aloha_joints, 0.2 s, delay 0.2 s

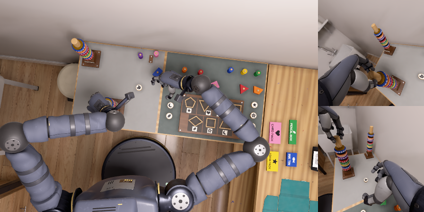R joints 96 67 -96 106 123 -53 -1, 485 -195 254, -31 39 -87, 78 62 0, 45, tips 14 5 121, 15 89 123, 7 43 74, -10 40 66, -21 39 59. L joints 126 11 -108 111 95 -97 136, 448 38 304, 0 0 -100, -71 -71 0, 24, tips 15 -27 125, 24 -67 125, 6 -66 126, -10 -40 66, -21 -39 60. Torso joints 726. Base. Camera 333 -174 1458, 7 -1 -100, -9 -100 0
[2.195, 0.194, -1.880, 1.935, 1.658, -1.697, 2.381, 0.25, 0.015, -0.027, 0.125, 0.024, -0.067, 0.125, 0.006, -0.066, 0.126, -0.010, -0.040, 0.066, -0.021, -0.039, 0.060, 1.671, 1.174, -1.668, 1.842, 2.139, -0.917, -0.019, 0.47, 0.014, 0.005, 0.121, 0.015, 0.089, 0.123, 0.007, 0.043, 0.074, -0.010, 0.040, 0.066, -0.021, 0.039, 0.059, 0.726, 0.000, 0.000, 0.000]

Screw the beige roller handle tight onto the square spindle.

[2.196, 0.213, -1.874, 1.959, 1.631, -1.679, 2.337, 0.07, 0.016, -0.043, 0.120, 0.023, -0.060, 0.124, 0.006, -0.057, 0.122, -0.010, -0.040, 0.063, -0.021, -0.039, 0.058, 1.672, 1.174, -1.668, 1.842, 2.138, -0.916, -0.019, 0.47, 0.014, 0.005, 0.121, 0.015, 0.088, 0.123, 0.007, 0.043, 0.074, -0.010, 0.040, 0.066, -0.021, 0.039, 0.060, 0.726, 0.000, 0.000, 0.000]
